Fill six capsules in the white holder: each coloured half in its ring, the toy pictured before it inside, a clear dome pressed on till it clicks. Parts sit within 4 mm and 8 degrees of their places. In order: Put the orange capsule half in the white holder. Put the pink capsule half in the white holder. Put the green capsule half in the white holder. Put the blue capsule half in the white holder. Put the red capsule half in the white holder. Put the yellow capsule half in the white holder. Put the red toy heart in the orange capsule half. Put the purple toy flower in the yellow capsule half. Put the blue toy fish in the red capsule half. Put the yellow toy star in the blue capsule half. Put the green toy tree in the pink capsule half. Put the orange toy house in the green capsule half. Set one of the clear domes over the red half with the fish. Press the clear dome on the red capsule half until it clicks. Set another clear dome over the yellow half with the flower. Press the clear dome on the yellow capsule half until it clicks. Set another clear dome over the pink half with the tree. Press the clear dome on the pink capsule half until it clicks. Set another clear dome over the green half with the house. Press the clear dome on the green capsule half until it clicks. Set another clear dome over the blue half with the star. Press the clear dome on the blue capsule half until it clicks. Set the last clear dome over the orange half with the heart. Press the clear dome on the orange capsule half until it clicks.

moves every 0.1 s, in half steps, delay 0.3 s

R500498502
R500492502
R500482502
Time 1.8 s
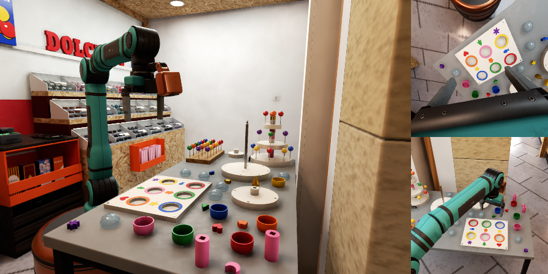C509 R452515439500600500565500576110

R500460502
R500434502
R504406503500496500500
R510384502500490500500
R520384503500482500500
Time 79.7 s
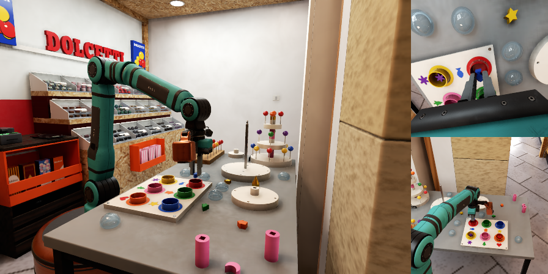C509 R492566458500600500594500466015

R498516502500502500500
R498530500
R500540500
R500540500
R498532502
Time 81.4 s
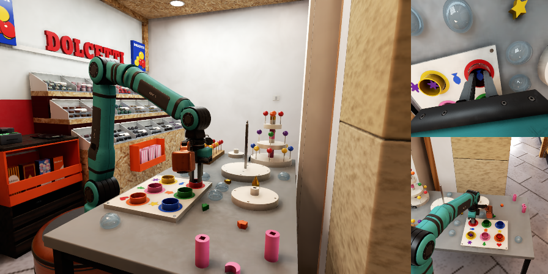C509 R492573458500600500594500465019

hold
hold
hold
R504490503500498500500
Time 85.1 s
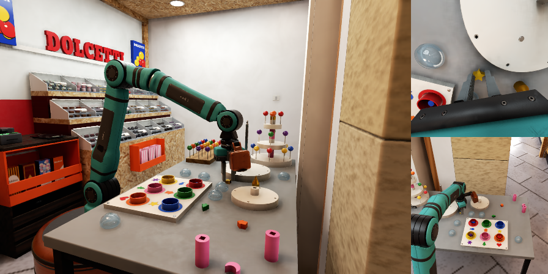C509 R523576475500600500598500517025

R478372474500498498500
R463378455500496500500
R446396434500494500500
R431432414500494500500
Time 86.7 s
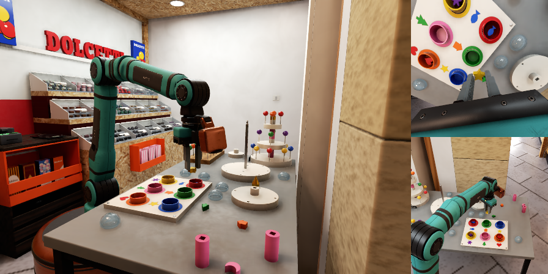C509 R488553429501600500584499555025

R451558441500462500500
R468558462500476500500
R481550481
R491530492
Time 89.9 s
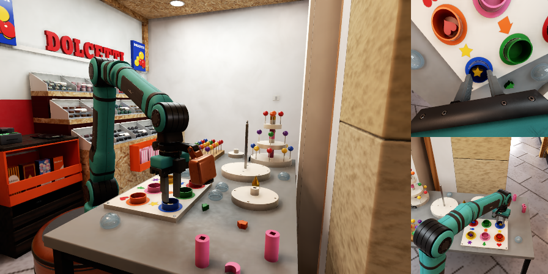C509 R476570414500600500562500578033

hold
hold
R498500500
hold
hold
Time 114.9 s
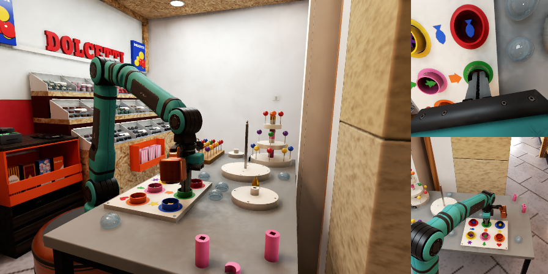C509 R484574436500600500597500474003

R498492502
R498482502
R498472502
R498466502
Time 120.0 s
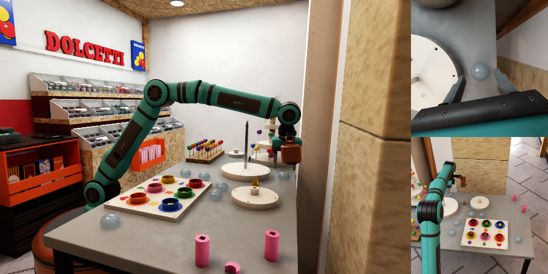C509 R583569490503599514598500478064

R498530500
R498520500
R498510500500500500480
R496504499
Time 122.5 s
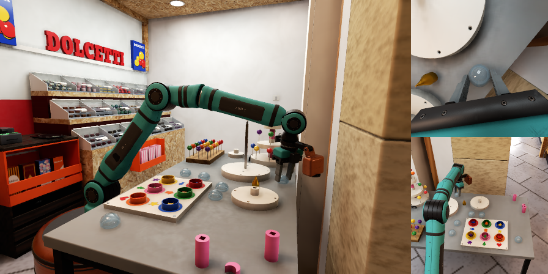C509 R577576474493599513589501545046

hold
R498496500
R498486500
R498472500
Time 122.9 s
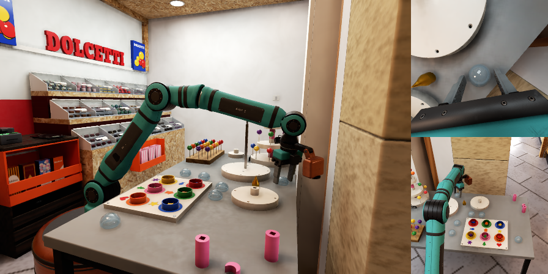C509 R576577474493599513589500546063

R498452502500502500500
R498440502500508500500
R498444502496524499500
R498460500492544497500
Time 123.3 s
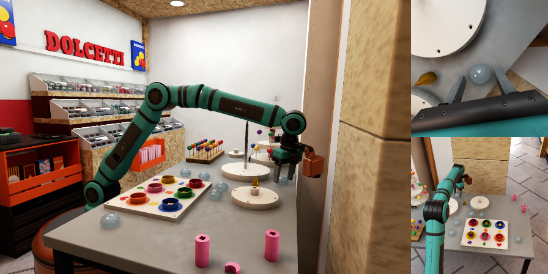C509 R577574474493599513589500546063

R498478500488564496500
R500492502487578496500
R498498502486580498500
R498502502486576500500
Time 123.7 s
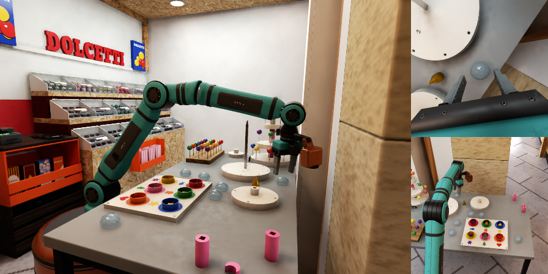C509 R577568474496599511596500529063

R498502500486560500500
R498502500488544502500
R498498498490524500500
R496498497494512501500
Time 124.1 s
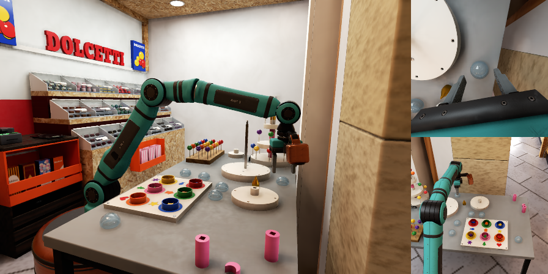C509 R577568475500600504599500489063

hold
R496496499
hold
hold
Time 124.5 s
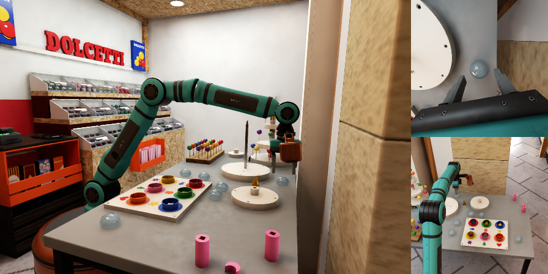C509 R577568474500600500598500478063

R498504500
R498516500
R496530499
R496540499
R496538501
R498532500
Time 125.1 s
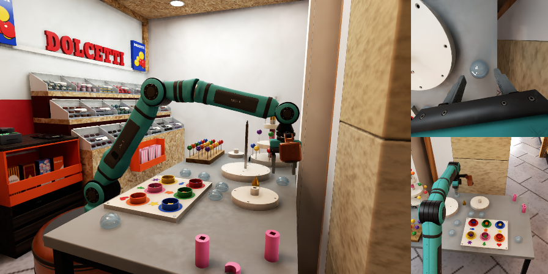C509 R577570474500600500598500478063

R498520502
R498512500
hold
hold
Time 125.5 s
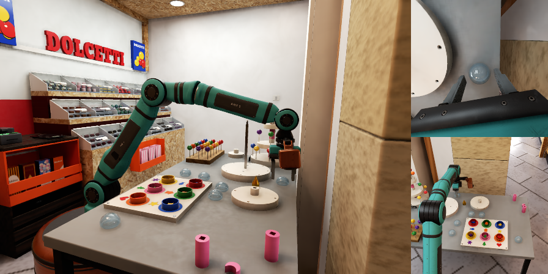C509 R576576474500600500598500478063

hold
R498498500500500500480
hold
hold
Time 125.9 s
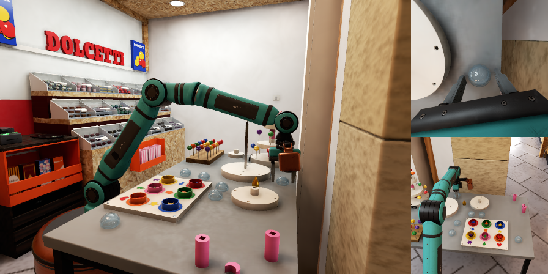C509 R576577474500600500598500478063

hold
R496490499
R496478499
R490454498
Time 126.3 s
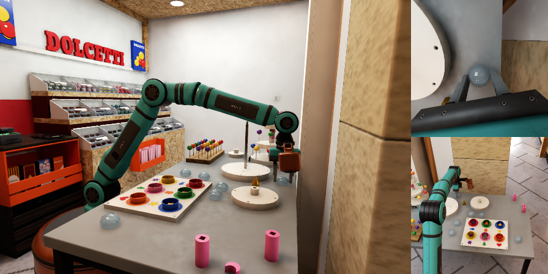C509 R576577474500600500598500478046

R482426497
R457412493500498500500
R425416488500496500500
R392438480500494500500
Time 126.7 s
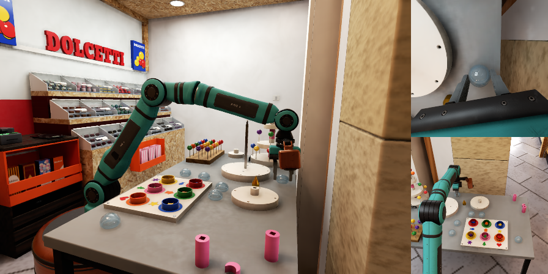C509 R576573474500600500598500478046

R366464476500492500500
R353484472500490500500
R345496471500490500500
R341500470500490500500
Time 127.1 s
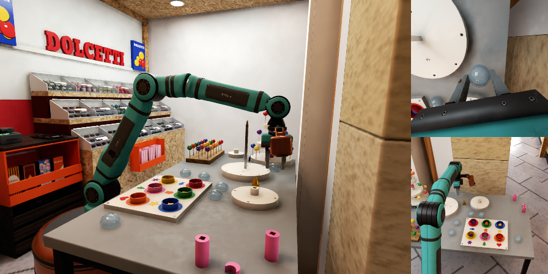C509 R563562472500600500598500480046

R338502472500490500500
R338500472500490500500
R338502472500492500500
R341502470500492500500
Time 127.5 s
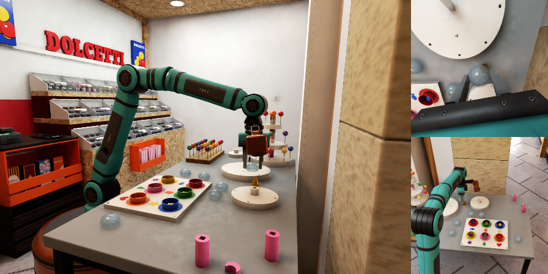C509 R539562467500600500599500486046

R341502470500492502500
R347502471500490502500
R354504474500490502500
R378510478
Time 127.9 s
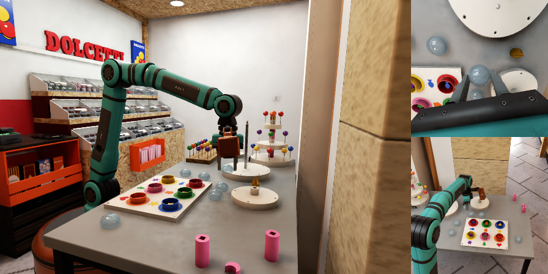C509 R515563463501600500600499490046

R411514486
R445516491498498500500
R472510496498498500500
hold
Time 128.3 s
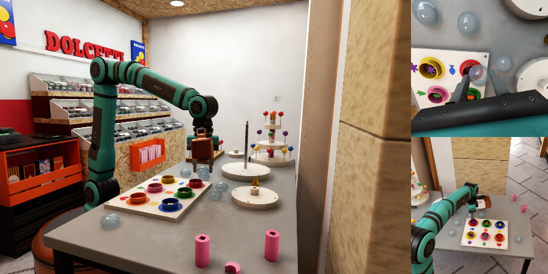C509 R496564459500600500600500494046

hold
hold
hold
R500502500
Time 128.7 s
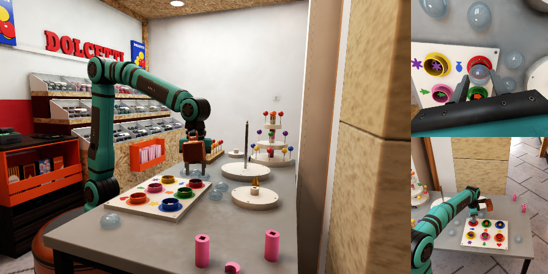C509 R491566458500600500600500495046

R500508500
R500514498
R498516500
R498512500
R498508500
R498504500
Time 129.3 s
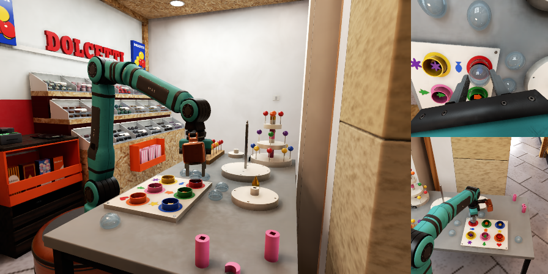C509 R492567458500600500600500495046

R498502500500500500514
hold
hold
hold
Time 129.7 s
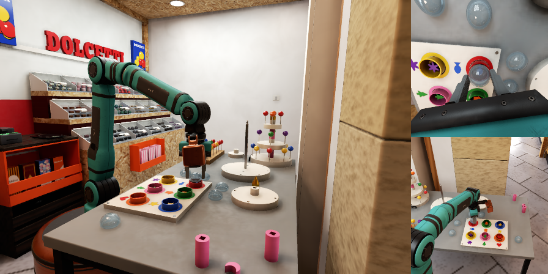C509 R492569458500600500600500495050

R500496502
R500486502
R500476502
R498468502
R498468502500500500460
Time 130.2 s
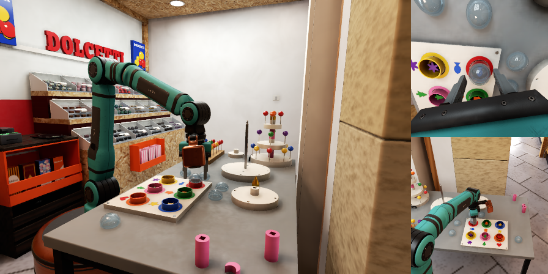C509 R492569458500600500600500495060

R498474502500500500460
R498482502500500500460
R500488502500500500481
hold
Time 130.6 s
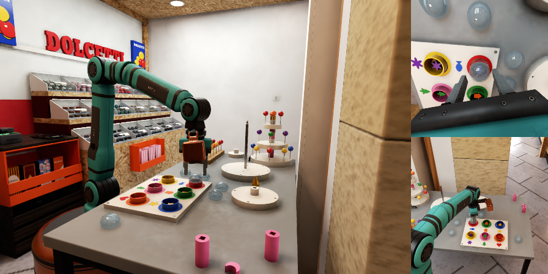C509 R492565458500600500600500495035

hold
hold
hold
hold
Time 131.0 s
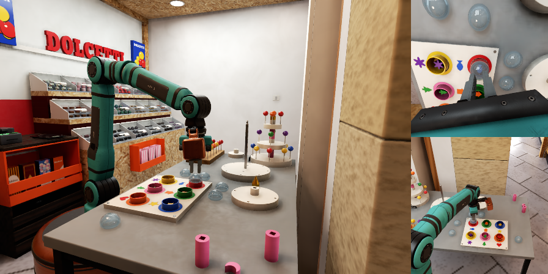C509 R492563458500600500600500495016

hold
hold
hold
hold
R498500502
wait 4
R500504500
R500514500
R500522500
R498528500
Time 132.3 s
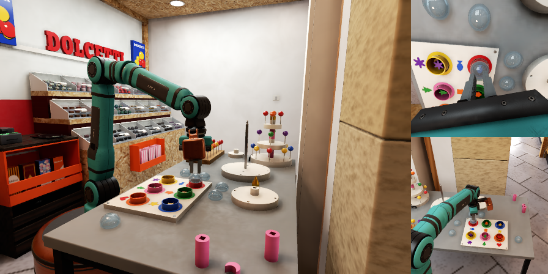C509 R492564458500600500600500495016

R498532502
R498538502
hold
hold
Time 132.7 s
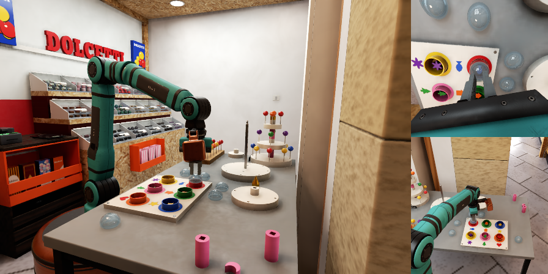C509 R492565458500600500600500495016

R498526500
R498514500
R498498502
R499484504500498500500
R503476519500490500500
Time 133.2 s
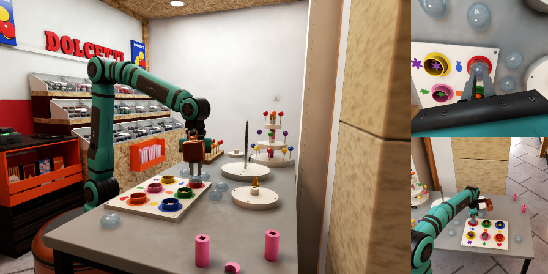C509 R492565458501600500600499495015

R508472538500480500500
R514482563500468500500
R521498584500458500540
R525512597500450500540
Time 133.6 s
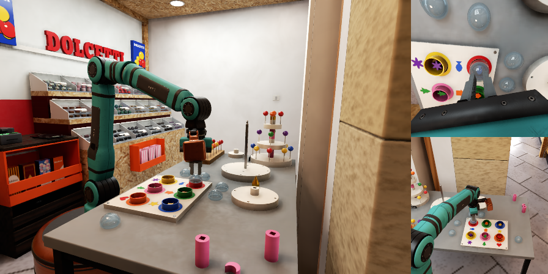C509 R492564459500600500600500497016

R526518603500446500540
R525520597500448500521
R520520588500452498500
R515520567502464498500
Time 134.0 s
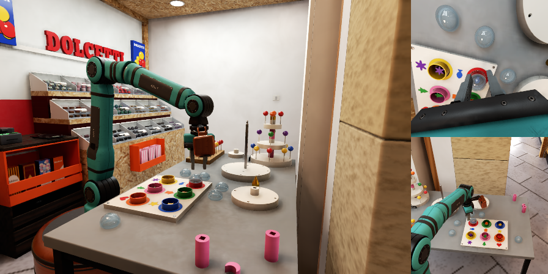C509 R495564471500600500598500519054

R509518546502476498500
R506512525
hold
R499500504500498500500
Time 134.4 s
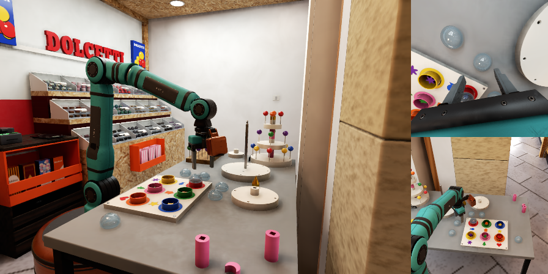C509 R499567484500600499591500542064

hold
hold
hold
R498506502
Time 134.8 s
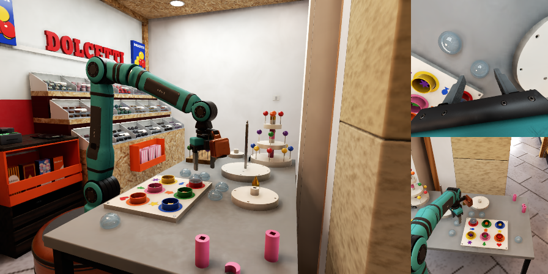C509 R499569486500600500589500546064

R498516502
R498530502
R498540502
R498540502
R498532502
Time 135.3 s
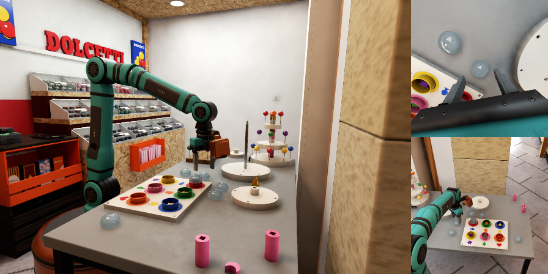C509 R499570487500600500589500546064

R498522500
R498514500
hold
hold
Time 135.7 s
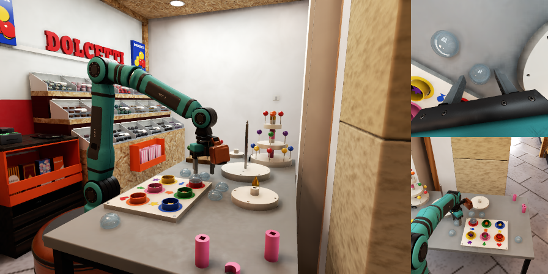C509 R499576487500600500589500546064

hold
R498498502500500500479
hold
hold
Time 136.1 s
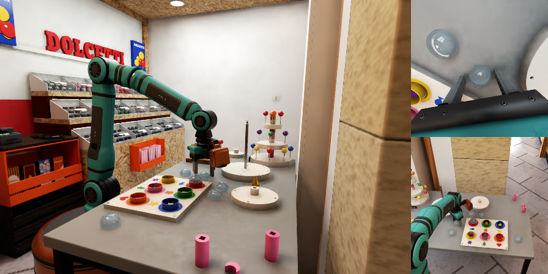C509 R499578487500600500589500546064

hold
R498490500
R498478500
R492458497
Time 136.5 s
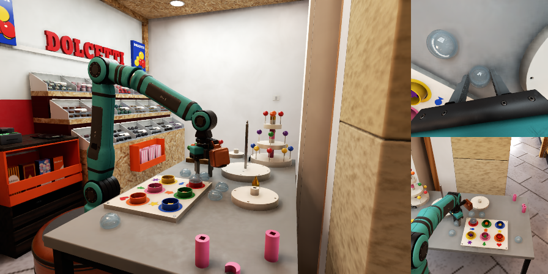C509 R499578487500600500589500546046

R481436491
R455428477
R426434460
R396454445
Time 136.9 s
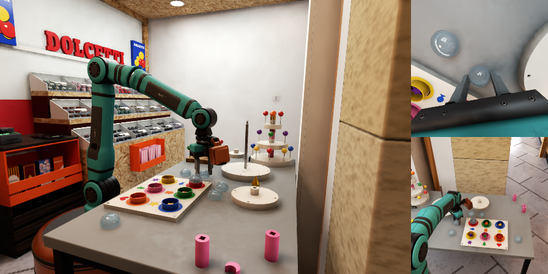C509 R499573486500600500589500546046

R375474433
R369486430
R373494433
R394500444
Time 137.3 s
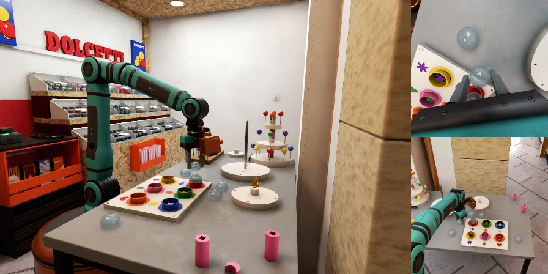C509 R486565479500600500589500546046

R421508461
R449510476
hold
hold
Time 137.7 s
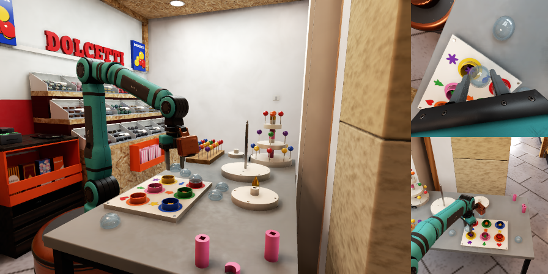C509 R469565470500600500589499546046

hold
hold
R498504502
R495510503
